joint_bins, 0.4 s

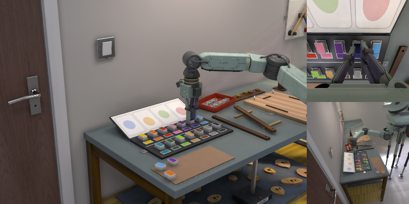R joints 20 103 -86 85 -78 95 61, 746 227 37, 0 0 -100, 9 -100 0, 12. Torso joints 557. Base. Camera -502 1251 685, 78 -52 -34, -56 -83 -1

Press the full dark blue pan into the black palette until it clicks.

128 122 122 130 123 122 128 25 127 128 128 128
